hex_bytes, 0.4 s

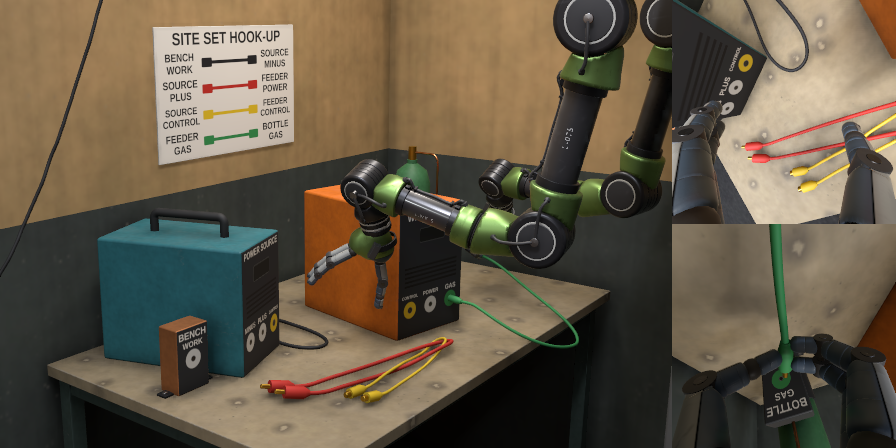R 369 620 2212, -35 92 16, -73 -16 -66, 7, tips 0 -11 127, 12 14 131, -12 13 131. L 23 550 1711, -43 88 20, 90 41 13, 126, tips 0 75 145, 12 -74 147, -12 -74 147. Base. Camera 712, 0 24 97, 100 0 0

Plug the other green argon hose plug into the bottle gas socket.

7397409218A89705C8FFF800800800800800800800800800800800800800800800000800800800800800800800800800800800800
